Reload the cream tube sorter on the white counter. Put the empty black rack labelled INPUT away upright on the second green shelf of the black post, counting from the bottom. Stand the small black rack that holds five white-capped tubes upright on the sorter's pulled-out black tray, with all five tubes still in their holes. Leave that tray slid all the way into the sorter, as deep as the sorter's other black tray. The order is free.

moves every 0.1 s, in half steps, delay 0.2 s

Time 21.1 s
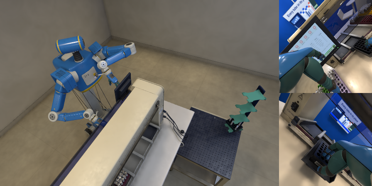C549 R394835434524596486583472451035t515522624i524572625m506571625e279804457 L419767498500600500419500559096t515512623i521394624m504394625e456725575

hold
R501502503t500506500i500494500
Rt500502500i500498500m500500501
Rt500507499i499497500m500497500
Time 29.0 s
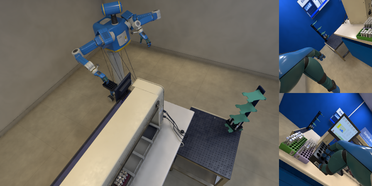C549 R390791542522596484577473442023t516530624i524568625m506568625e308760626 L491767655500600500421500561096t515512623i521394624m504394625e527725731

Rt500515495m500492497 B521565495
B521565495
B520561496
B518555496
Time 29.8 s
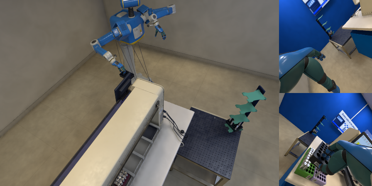C549 R429791572521596483576473440023t516530623i524568625m506568625e349761657 L533767683500600500422500563096t515512623i521394624m504394625e570724755

B503507500
B504501500
B508500500
B514501501
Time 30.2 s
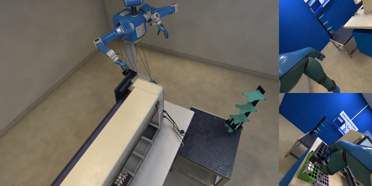C549 R434791576521596483576473440023t516530623i524568625m506568625e357761663 L539767686500600500422500563096t515512623i521394624m504394625e577724759

B520502502
B525502502
B531502502
B537502502
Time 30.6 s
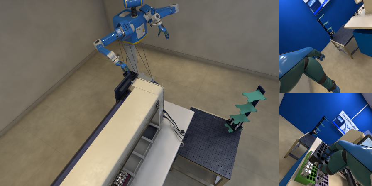C549 R438792571522596484576473440023t516530623i524568625m506568625e361760659 L542767681501600500422500563096t515512623i521394624m504394625e582724757

B542502502
B547503503
B552503503
B556503503
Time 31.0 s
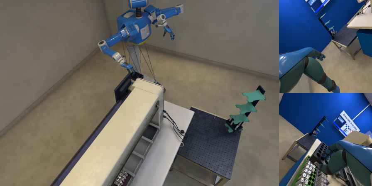C549 R453791563521596483576473441023t516530623i524568625m506568625e373760650 L556767674500600500422500562096t515512623i521394624m504394625e594725750

B560503504
B562504504
B566505504
B569505504
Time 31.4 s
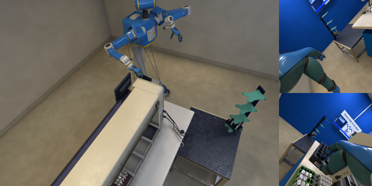C549 R474792548522596484577473442023t516530623i524568625m506568625e393760636 L576767660500600500421500561096t515512623i521394624m504394625e612725738

B572504505
B574504505
B577505505
B577505505
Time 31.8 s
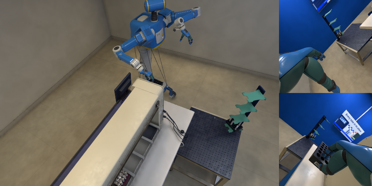C549 R501791532522596484577473443023t516530623i524568625m506568625e417760620 L601767646500600500420500560096t515512623i521394624m504394625e636725724

B578505505
B578505505
B579505505
B578505505
